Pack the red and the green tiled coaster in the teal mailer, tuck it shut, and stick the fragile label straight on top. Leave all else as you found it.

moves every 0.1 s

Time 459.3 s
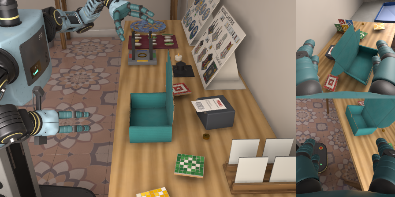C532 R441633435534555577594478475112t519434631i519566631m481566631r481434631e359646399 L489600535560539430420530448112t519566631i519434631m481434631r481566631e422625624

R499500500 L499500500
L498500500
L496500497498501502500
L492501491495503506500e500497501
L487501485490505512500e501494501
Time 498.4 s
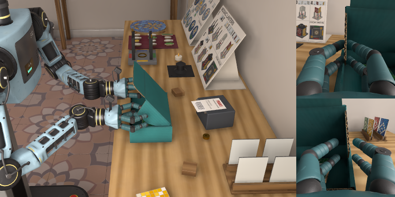C532 R493663483600502503503501400025t518479631i519521631m481521631r481480631e390668422 L498663535600499506506497400000t519506630i519494630m481494630r481506630e395668590

R475490481494485508500e476479458
R486488474493482509500e486470449
R495486470493480510500e497460442
R499484468493479510500e508446436
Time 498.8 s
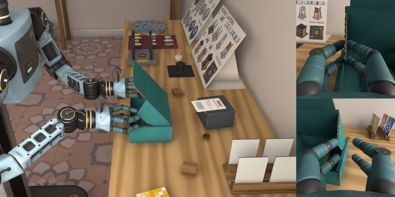C532 R487660476597514521522495403025t518479631i519521631m481521631r481480631e384659407 L498663535600499506506497400000t519506630i519494630m481494630r481506630e395668590

R501482470493479510500
R503479474492479510500t500493500i500507500m500506500r500493500
R505475482492479511500t500486500i500514500m500514500r500485500
R507472490492479512500t500487500 Lt500477486m500537470
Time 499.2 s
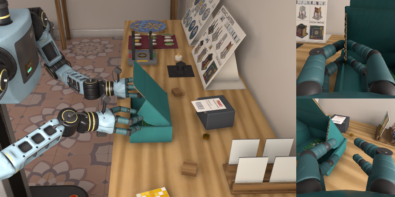C532 R488655468586527542546491412036t518473631i519526631m481525631r481475631e391635386 L498663535600499506506497400000t519506630i519494630m481494630r481506630e395668590

R510469496492480512500r500490500
R512466499492481511500
R513463502492481511500
R512461505492480511500
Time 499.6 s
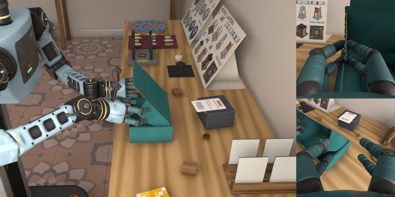C532 R492645467571543556565491425053t518465631i519534631m481534631r481465631e400616381 L498663535600499506506497400000t519506630i519494630m481494630r481506630e395668590

R510461509493478511500
R509461512493477511500
R508463515494477512500
R508466519494477512500
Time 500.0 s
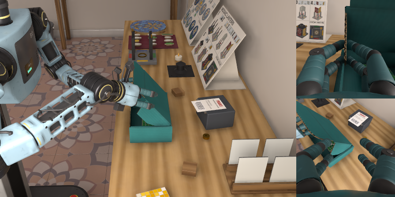C532 R496633470550556566582495443053t518465631i519535631m481535631r481465631e411619385 L498663535600499506506497400000t519506630i519494630m481494630r481506630e395668590

R508473529493478511500
R508480540492478511500
R508487554492479511500
R508493564492479511500
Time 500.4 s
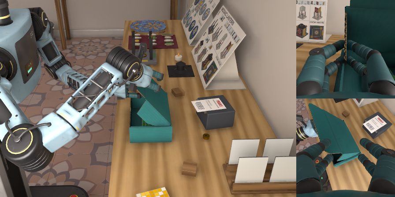C532 R498626481524566571594503465053t518465631i519535631m481535631r481465631e432623398 L498663534600499506506497400000t519506630i519494630m481494630r481506630e395668590

R507497570492480510500
R507499573492480510500
R507499573492481510500
R506501570492482509500
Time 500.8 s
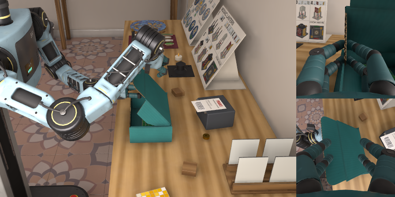C532 R501625504498574568598514488053t518465631i519535631m481535631r481465631e450618422 L498663535600499506506497400000t519506630i519494630m481494630r481506630e395668590

R501506557494486507500
R495512541495490504500
R488518523
R483522509499498499500e497513495
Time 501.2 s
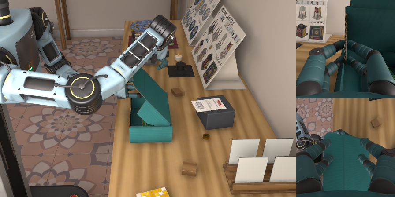C532 R500628520483577561598520501053t518465631i519535631m481535631r481465631e455614439 L498663535600499506506497400000t519506630i519494630m481494630r481506630e395668590

R480524502500500495500e494518481
R480526499501500492500
R484528499501500488500
R489531499501500484500
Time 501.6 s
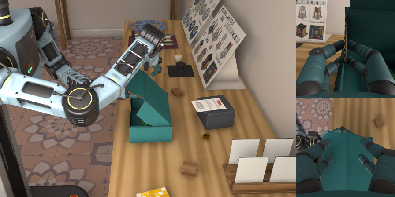C532 R495636521489578561599512501053t518465631i519535631m481535631r481466630e453620433 L498664535600499506506497400000t518506630i519494630m481494630r481506630e394668590

R495529499501500482500r500499501
R499525500500499482500 Lt500483491i500528481m500530479r500472481
R501516500500499487500 Lt500494497i500511495m500511494r500490495
Rr500499501 Lt500501500i500499500m500499500r500501500
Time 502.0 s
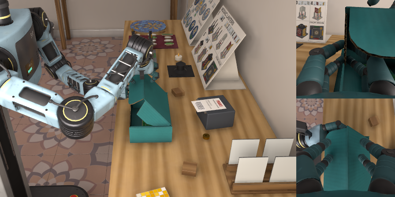C532 R494644521503579561600494502053t518465631i519535631m481535631r481465631e450625427 L498664535600499506506497400000t518507630i519494630m481493631r481506630e394668590

Rr500499501 Lt500503500i500497500m500497500r500503500
Lt500505500i500495500m500496500r500505500
R499502499r500500501 Lt500513500i500487499m500488499r500513500
Li500486500m500487500
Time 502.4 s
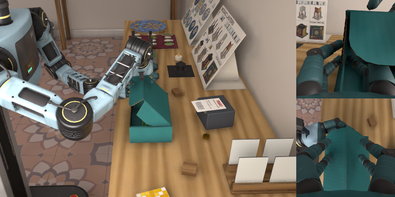C532 R494645521505579561600492502053t518465631i519535631m481535631r481462632e450625427 L498663535600499506506497400009t518513630i519488631m481487631r481512630e395668590

Rr500502500 Lt500508501i500491501m500490500
Rr500503500 Lm500497500
Rr500504500
Rr500505500 Li500501500
hold
Rr500506499 Lm500501500
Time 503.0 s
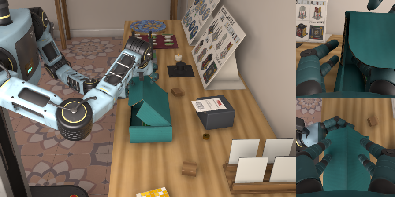C532 R494645521505579561600492502053t518465631i519535631m481535631r481462632e450625427 L498663535600499506506497400026t518521631i519479631m481479631r481520631e395668590

hold
Rr500506499
Rr500506500
hold
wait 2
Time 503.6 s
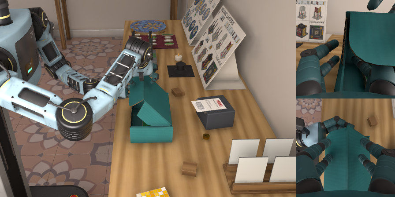C532 R494645521505579561600492502053t518465631i519535631m481535631r481465631e450625427 L498663535600499506506497400026t518521631i519479631m481479631r481521631e395668590

Rr500505500 L500500501
hold
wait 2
L488500499501503502500e487501502
L476500499503506503500e475499507
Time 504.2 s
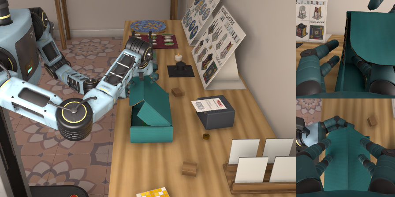C532 R494645521505579561600492502053t518465631i519535631m481535631r481465631e450625427 L498663535600500505505497400026t518521631i519479631m481479631r481521631e394668590

L462499499505510505500
L455497500507514507500
L459496507509517509500e470476542
L468494515510519510500e474468547
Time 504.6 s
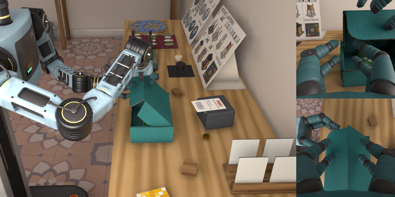C532 R494645521505579561600492502053t518465631i519535631m481535631r481465631e450625427 L485663535599508492491504400026t518521631i519479631m481479631r481521631e383664600

Rr500504499 L480492525510519510500e481459552
L490490532510520510500e492447558
L497489535510520510500e504434560
L500489534511520510500t500506500i500494500m500494500r500506501e511424557
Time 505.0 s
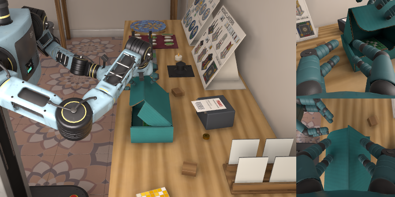C532 R494645521505579561600492502053t518465631i519535631m481535631r481466631e450625427 L480661544593521471468513406025t518521631i519479631m481479631r481521631e379648618

L503490529510520510500t500518500i500482500m500482500r500518501
Rr500503500 L506492522510520510500t500528500i500471500m500471500r500529500
L510495515510520511500
L513497511511520511500
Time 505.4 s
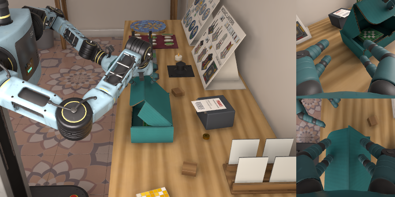C532 R494645521505579561600492502053t518465631i519535631m481535631r481466631e450625427 L481659552581536454445518418073t518545632i519457632m481457632r481543632e387621632

Rr500502500 L515497510510518510500
Rr500502500 L515496508509517509500
Rr500502501 L514496506509517509500r500501500
L514496502509519510500
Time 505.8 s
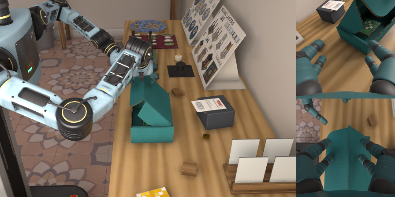C532 R494645521505579561600492502053t518465631i519535631m481535631r481466631e450625427 L487659555567550445429521433084t518550631i519450631m481450631r481550631e393613633

L514497498509521510500
L514499495508522510500
Rr500501500 L514502493509522511500
L514505490509521511500
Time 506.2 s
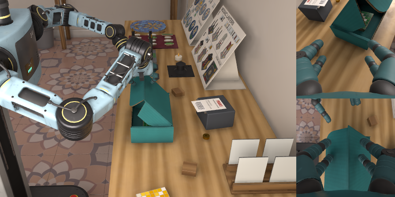C532 R494645521505579561600492502053t518465631i519535631m481535631r481466631e450625427 L492660555546563438413517453084t518550631i519450631m481450631r481550631e402622630

L515508487510521511500
Rr500501500 L516510485510520510500
L516511484511520510500
L516512484511520510500
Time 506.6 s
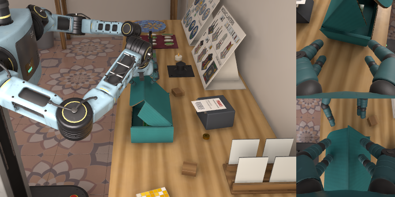C532 R494645521505579561600492502053t518465631i519535631m481535631r481465631e450625427 L497663551523574437403510477084t518550631i519450631m481450631r481550631e417630621

Rr500501500 L515512483510519510500
L513512482509516509500
L509513483507512506500
L505514484
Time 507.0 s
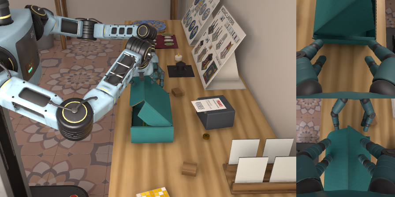C532 R494645521505579561600492502053t518465631i519535631m481535631r481465631e450625427 L501668545502582442400501497084t518550631i519450631m481450631r481550631e431632609

Rr500501500 L501515488
L500514492
L499512495
L499508497
